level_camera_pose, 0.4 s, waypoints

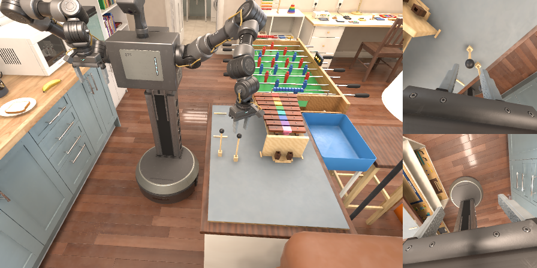R -487 485 901, 0 100 0, -99 0 12, 110. L 174 638 742, 0 100 0, -90 0 -44, 44. Base. Camera 866, 0 67 74, 100 0 0
R378621475500600500401500512110 L543659435500600500410500456044 B500500500

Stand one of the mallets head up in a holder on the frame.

L543670436
